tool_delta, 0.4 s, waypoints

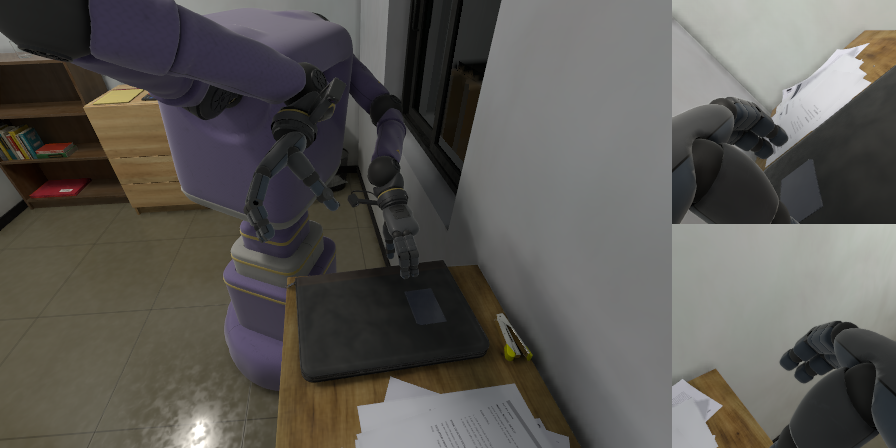R -55 255 348, 40 72 -57, -80 -3 -59, 83, tips 17 -11 104, 26 92 107, 7 92 107. L 118 486 494, 10 92 -38, -21 40 89, 83, tips 17 11 104, 26 -92 107, 7 -92 107. Camera 569, -2 61 79, 100 3 0

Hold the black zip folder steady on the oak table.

R500500500500500500500 L500500500500501500454t544411465i500468484m500468484
